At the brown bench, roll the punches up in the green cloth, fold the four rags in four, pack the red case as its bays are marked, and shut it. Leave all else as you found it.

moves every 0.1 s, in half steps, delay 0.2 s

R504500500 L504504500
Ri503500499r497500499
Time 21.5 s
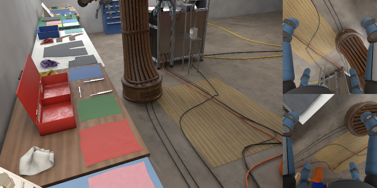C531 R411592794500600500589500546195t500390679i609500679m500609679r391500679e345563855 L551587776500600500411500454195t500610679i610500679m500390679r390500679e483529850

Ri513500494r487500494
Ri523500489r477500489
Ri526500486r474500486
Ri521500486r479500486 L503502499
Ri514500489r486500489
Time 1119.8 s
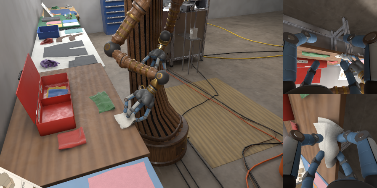C531 R478679497435572477572549451053t500463677i538501677m500536677r466500676e449607581 L512659595462581455591542498099t500560679i559500679m500441679r440500679e553629726

Rt500503502i497500502m500497502r502500503
Rt500508501i493500502m500493502r507500502
Rt500511500i489500500m500489500r510500500
R501498503499500497500t500505500i489500500m500495500r506500500
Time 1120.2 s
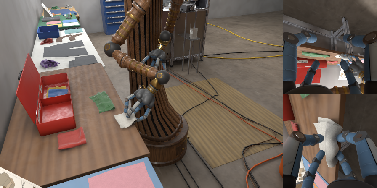C531 R478679497435572477572549451049t500465679i536500679m500534679r467500679e449607581 L512659595462581455591542498099t500560679i559500679m500441679r440500679e553629726

R501500503t500504500i495500500m500495500r506500500
R501500503t500505500i495500500m500495500r505500500
Ri495500500r506500499
R502498501501500498500t500505500i494500500m500494499r506500499
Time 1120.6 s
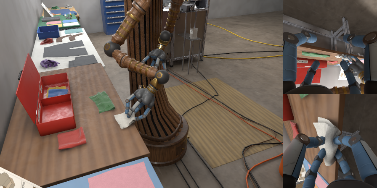C531 R479679497436573476573548451034t500473679i526500679m500527679r474500680e448607582 L512659595462581455591542498099t500560679i559500679m500441679r440500679e553629726

Rt500505499i494500499m500494499r506500499
R501500503t500506500i493499499m500494500
Rt500506500i493499499m500494500r506500500
Rt500506499i493499499m499493499
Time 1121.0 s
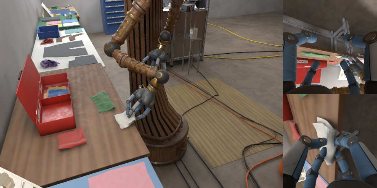C531 R479679497436573476573548451022t500479679i522501680m500521679r480500679e448607582 L512659595462581455591542498099t500560679i559500679m500441679r440500679e553629726

R501498503501500498500t500507499i492500499m500492499r507500499
Rt500507497i490500495m500490495r509501495
R500500500t500511494i482500490m500482490r516501491
Rt500515491i476499486m500477486r522501487
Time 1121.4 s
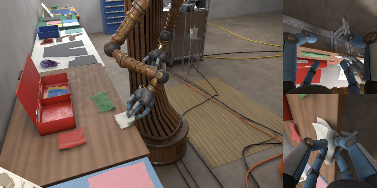C531 R479679497437574477573547451014t500484680i519501681m500518681r483499681e448607582 L512659595462581455591542498099t500560679i559500679m500441679r440500679e553629726

R502500501501500498500m500479488r520502489
Rt500513493
R501498503
hold
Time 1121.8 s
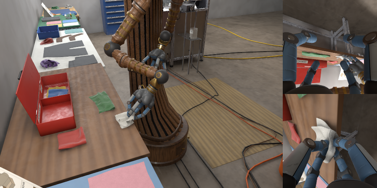C531 R479679497437575477574547451009t500487678i517502680m499515679r489496678e448607582 L512659595462581455591542498099t500560679i559500679m500441679r440500679e553629726

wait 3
R499500502
hold
hold
R500494500
R498472499503500493500
R494450498506500483500
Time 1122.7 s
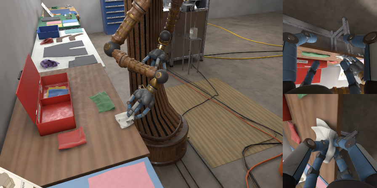C531 R479679497437575477574547451009t500487679i517502680m499515679r488496678e448607582 L512659595462581455591542498099t500560679i559500679m500441679r440500679e553629726

R492438499508500478500
R489436500508500478500
R483436500508500479500
R477440500508500479500
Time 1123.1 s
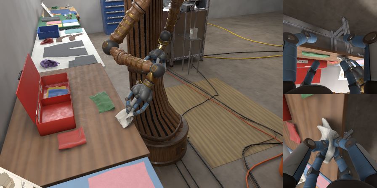C531 R478671496446582480578541453009t500487679i517502680m499516679r489496678e445605585 L512659594462581455591542498099t500560679i559500679m500441679r440500679e553629726

R474440501507500481500
R474440501507500481500e478480513
R472440500508500479500
R470444501507502481500r516504490
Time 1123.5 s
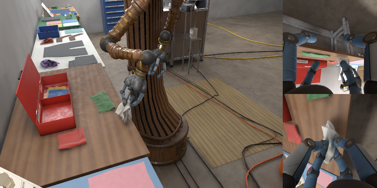C531 R474658496459590485584531456009t500487679i517502680m499516679r489496678e441601590 L512659595462581455591542498099t500560679i559500679m500441679r440500679e553629726

R457456507504512482500
R443468515500524483500
R437474519499530485500e495494537
R437474519499530485500e476474530
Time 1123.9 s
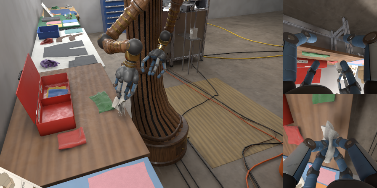C531 R466647497473596490586520454009t500487679i517502680m499516679r489496678e437598594 L512659595462581455591542498099t500560679i559500679m500441679r440500679e553629726

R435474519499528487500e477474528
R435474519499528487500
R437474519499530485500
R437474519501530485500e487482523
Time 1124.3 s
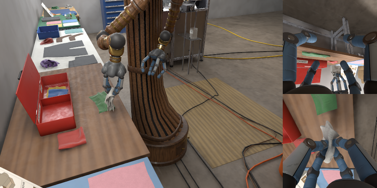C531 R452641501482598495576510436009t500487679i517502680m500516679r489496678e434595602 L512659595462581455591542498099t500560679i559500679m500441679r440500679e553629726

R437474519501528485500e475464522
R437472519499528485500e482472521
R437474519499530485500
R437474519499530485500
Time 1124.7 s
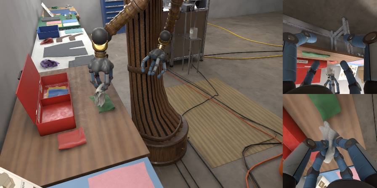C531 R440637505492600497563503422009t500487678i517502680m500516679r489496678e432591607 L512659595462581455591542498099t500560679i559500679m500441679r440500679e553629726

R437474519499528485500
R437476519499528487500
R435486520495528490500
R433496520491530490500
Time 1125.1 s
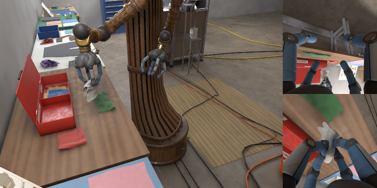C531 R425630509505600497541495409009t500487678i517502680m500516679r489496678e431589611 L512659595462581455591542498099t500560679i559500679m500441679r440500679e553629726

R431502519489530489500
R431502519488528491500
R431502519488528491500
R431502519488530491500e511510511
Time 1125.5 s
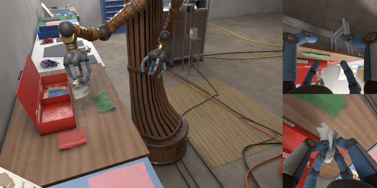C531 R410629513513599489519487403009t500487678i517502680m500516679r489496678e432589616 L512659595462581455591542498099t500560679i559500679m500441679r440500679e553629726

R431502519488530491500
R432504517488528491500
R431502519488528491500
R431502519488530491500
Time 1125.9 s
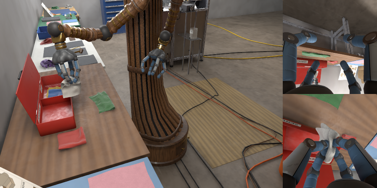C531 R394630517517596478496478402009t500487678i517502680m500516679r489496678e434590618 L512659595462581455591542498099t500560679i559500679m500441679r440500679e553629726

R433502520488530491500
R433502520488530491500
R431500519488530491500e498500495
R435504519488528493500
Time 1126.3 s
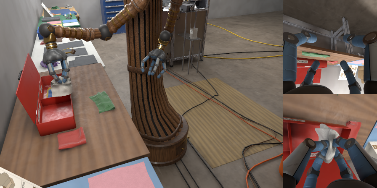C531 R378631520518592466474471408009t500487678i517502680m500516679r488496678e433590620 L512659595462581455591542498099t500560679i559500679m500441679r440500679e553629726

R458518516489516494500
R477530515489506496500
R487536512488502498500
R489536513488502498500
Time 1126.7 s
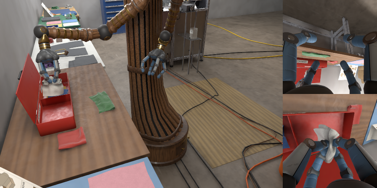C531 R365633524518587455455466417009t500487678i517502680m500516679r488496678e433590619 L512659595462581455591542498099t500560679i559500679m500441679r440500679e553629726

R489536513488500498500
R489534513490500498500
R495520509
R499506502
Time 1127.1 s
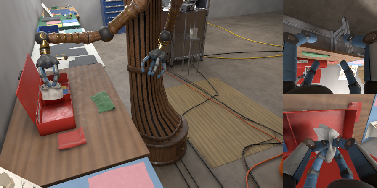C531 R361641526520582447454460421009t500487678i517502680m500516679r488496678e435592619 L512659595462581455591542498099t500560679i559500679m500441679r440500679e553629726

hold
R504496501500500500500
R504496501
hold
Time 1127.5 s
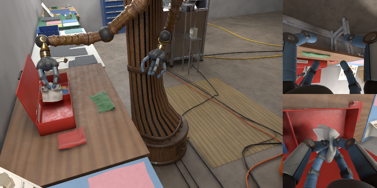C531 R360644527520581445453459422009t500487678i517502680m500516679r488496678e436593619 L512659595462581455591542498099t500560679i559500679m500441679r440500679e553629726

hold
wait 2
R502520505498500499500
R501544509496500499500
R500556511494500498500
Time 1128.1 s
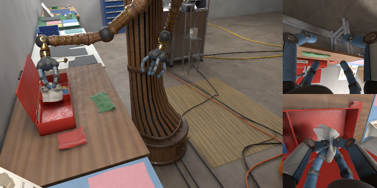C531 R360644527520581445453459422009t500487678i517502680m500516679r488496678e435593619 L512659595462581455591542498099t500560679i559500679m500441679r440500679e553629726

R498550512
R493530525
R490510539
R487502546
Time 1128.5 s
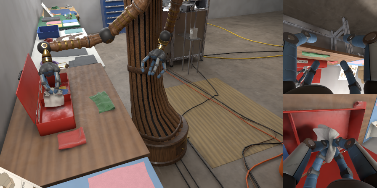C531 R359655529522579443453457423009t500487678i517502680m500516679r488496678e437595617 L512659595462581455591542498099t500560679i559500679m500441679r440500679e553629726

R487502546
R485502546
R486502544e496494505
R488506543
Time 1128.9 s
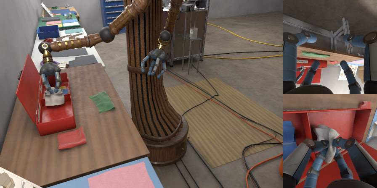C531 R356657538521579443453457423009t500487678i517502680m500516679r488496678e437593620 L512659595462581455591542498099t500560679i559500679m500441679r440500679e553629726

R490508539502500501500
R487506540504500501500
R487506540
R489506541504500501500
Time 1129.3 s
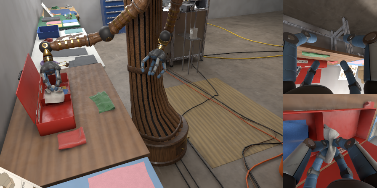C531 R353659547521579443453457423009t500487678i517502680m500516679r488496678e436592622 L512659595462581455591542498099t500560679i559500679m500441679r440500679e553630726

R490506537
R496502522
hold
R502498501
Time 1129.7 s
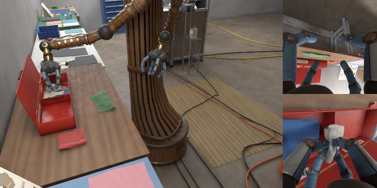C531 R350661555521581445453458422009t500487678i517502680m500516679r488496678e434590623 L512659595462581455591542498099t500560679i559500679m500441679r440500679e553630726

hold
hold
hold
hold
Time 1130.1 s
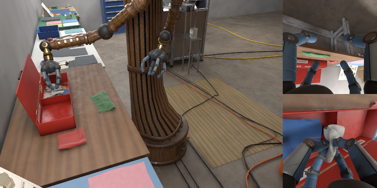C531 R349661556521581445453459422009t500487678i517502680m500516679r488496678e434589623 L512659595462581455591542498099t500560679i559500679m500441679r440500679e553630726

R504496501
R504496500
hold
hold
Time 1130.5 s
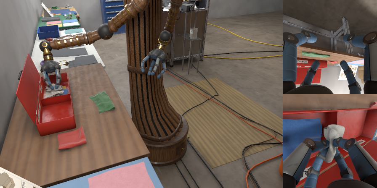C531 R349661556521581445453459422009t500487678i517502680m500516679r488496678e434589623 L512659595462581455591542498099t500560679i559500679m500441679r440500679e553630726

hold
hold
R501500509
R497504518
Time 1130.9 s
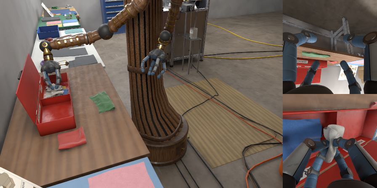C531 R349661556521581445453459422009t500487678i517502680m500516679r488496678e434590623 L512659595462581455591542498099t500560679i559500679m500441679r440500679e553630726

R497504520501500503500
R497504520
R497506520502500501500
R495506519
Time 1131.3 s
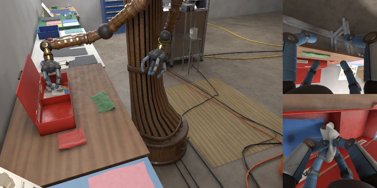C531 R348662559520581445454459422009t500487678i517502680m500516679r488496678e434589624 L512659595462581455591542498099t500560679i559500679m500441679r440500679e553630726

R496504518502500501500
R496504518
R498506516504500501500
R499508515
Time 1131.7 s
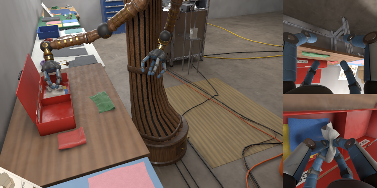C531 R347664563520582446454459421009t500487678i517502680m500516679r488496678e433588624 L512659595462581455591542498099t500560679i559500679m500441679r440500679e553630726

R500508513504500501500
R498506512506502502500
R498506512505502504500
R498506512503500503500
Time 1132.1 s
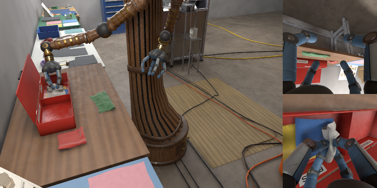C531 R346666566520583448454461420009t500487678i517502680m500516679r488496678e432587624 L512659595462581455591542498099t500560679i559500679m500441679r440500679e553630726

R502504507
R503500503502500501500
R504498501
hold
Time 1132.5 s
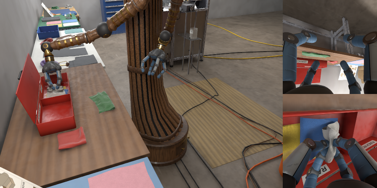C531 R345668568518585450454462419009t500487678i517502680m500516679r488496678e432587624 L512659595462581455591542498099t500560679i559500679m500441679r440500679e553630726

hold
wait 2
R500498506498500499500
R498498512496500499500
R497500514494500498500
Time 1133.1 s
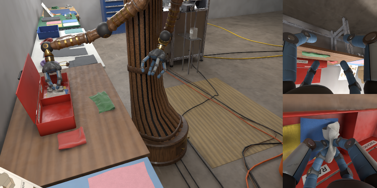C531 R345668568518585450454463419009t500487678i517502680m500516679r488496678e432587625 L512659595462581455591542498099t500560679i559500679m500441679r440500679e553630726

R499500515
R499500515496500499500
R499500515496500499500
R497500514496500499500
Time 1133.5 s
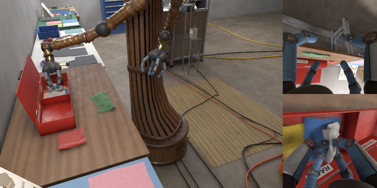C531 R344669571519583448454461421009t500487678i517502680m500516679r488496678e431585623 L512659595462581455591542498099t500560679i559500679m500441679r440500679e553630726

R499500515496500499500
R501498509
R501496503
hold
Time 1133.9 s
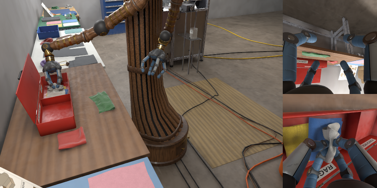C531 R343669574521581445453459422009t500487678i517502680m500516679r488496678e428582622 L512659595462581455591542498099t500560679i559500679m500441679r440500679e553630726

hold
R503498503506500502500t500511494i480498489m500481490r515504492
R503498503511500504500t500510495i482498490m500483491r513504493
R503496503512500507500t500507496i486498492m500487493r509504495
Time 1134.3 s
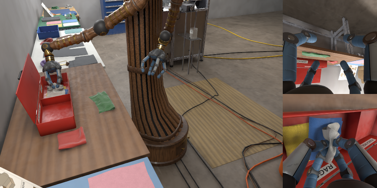C531 R343669574521581446453459421009t500487678i517502680m500516679r488496678e428582621 L512659595462581455591542498099t500560679i559500679m500441679r440500679e553630726

R502496505512500507500t500501498i493499496m500495496r502504498
R502496505513500505500t500494500i502499499m500503499r493504501
R503496503515500506500t500497500i499498499m500500499r496504501
R501496503515500506500t500492500i505498499m500505499r490504501
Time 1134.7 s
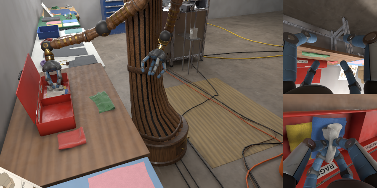C531 R342669575517587454455465418011t500486679i517501680m500517679r487496678e431584625 L512659595462581455591542498099t500560679i559500679m500441679r440500679e553630726

R501498503513500505500t500495500i502499499m500502499r494503500
R500498504513500505500t500490500i508499499m500508499r489503500
R502496505513500505500t500496500i504500500m500504500r495501500
R502496505511500504500t500494500i508500500m500507500r493499500
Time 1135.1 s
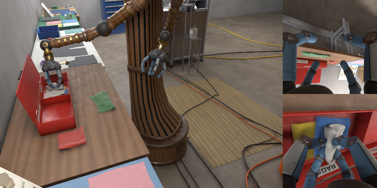C531 R342669576514592463456472414023t500478679i521500679m500521678r478500679e432585627 L512659595462581455591542498099t500560679i559500679m500441679r440500679e553630726

R502496505509500504500t500498500i504500500r497499500
R500496504509500504500t500494500i507500500m500507500r494499500
R500496504509500504500t500497500i503500500m500504500r497500500
R500496504509500504500t500493500i507500500m500507500r494500500
